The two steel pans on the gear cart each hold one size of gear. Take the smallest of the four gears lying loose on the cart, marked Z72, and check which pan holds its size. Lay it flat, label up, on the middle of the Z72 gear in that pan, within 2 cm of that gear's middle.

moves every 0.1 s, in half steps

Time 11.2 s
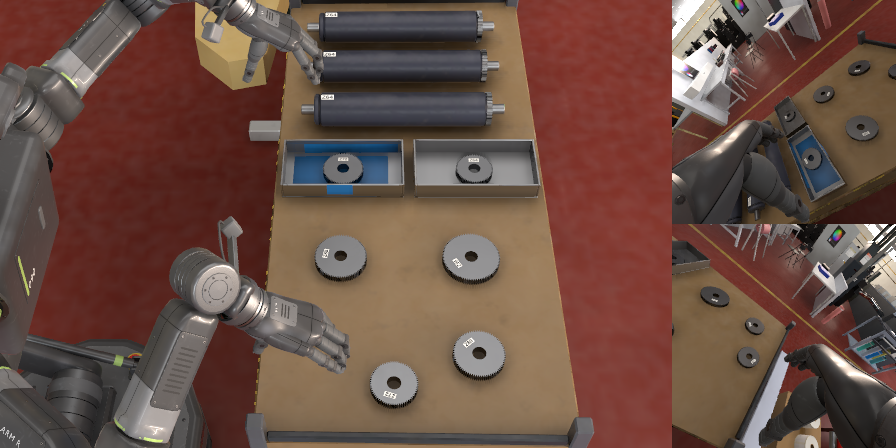C553 R476769398500600500600500497096t515488623i521606624m504606625r487607622l472604602e413763344 L466755523500600500400500503096t515512623i521394624m504394625r487393622l472396602e400749575

R497498499 L497498499
R497498488 L503500489
R496498467 L508506471
R496498444 L517512447497502499500
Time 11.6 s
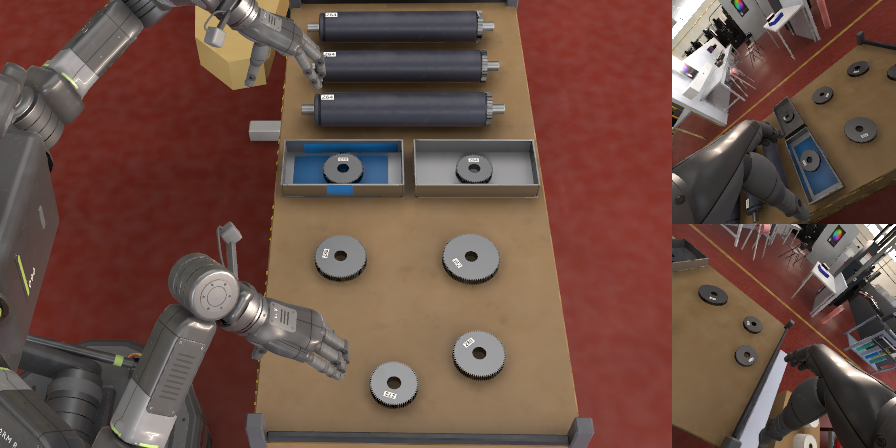C553 R475769394500600500600500496096t515488623i521606624m504606625r487607622l472604602e412763342 L468756520499600500400499503096t515512623i521394624m504394625r487393622l472396602e402749574

R496498425 L526518428
R494498419 L532524412497502499500
R495498420 L534528403497504499500
R496498432 L535528401494504499500e553500446
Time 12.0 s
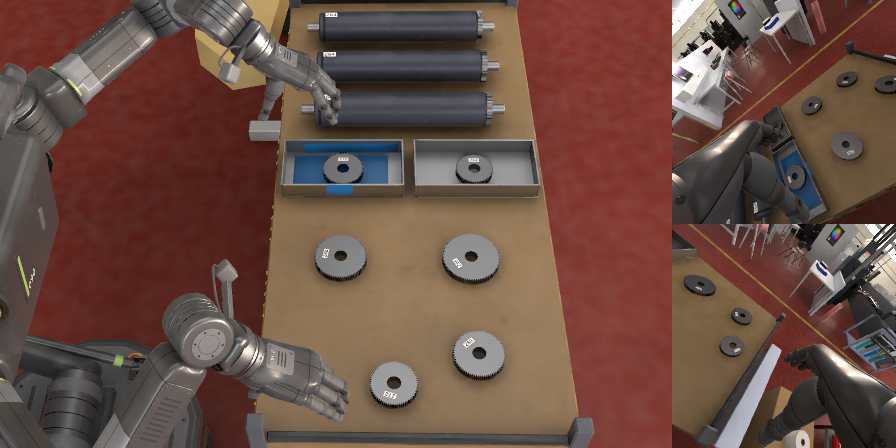C553 R475769379500600500600500497096t515488623i521606624m504606625r487607622l472604602e404764335 L475762502499600498400500506096t515512623i521394624m504394625r487393622l472396602e412749566

R495498447 L537528400494504499500e551500442
R496498467 L536528402494504499500e549500439
L537530400493506500500
L538530401493506500500
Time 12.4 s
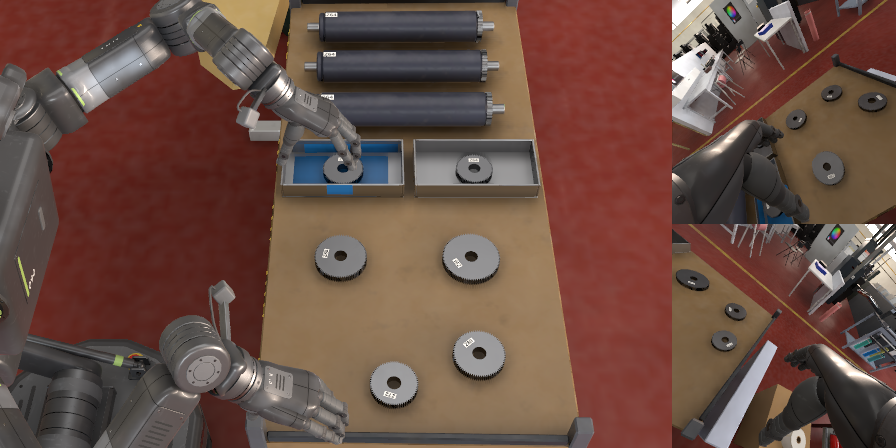C553 R475769373500600500600500497096t515488623i521606624m504606625r487607622l472604602e400765332 L483768482499600493400500509096t515512623i521394624m504394625r487393622l472396602e422749554

R498496501 L538530401493506500500
L537528404492504498500
L536528402492504498500
L536528402493506497500e531508422
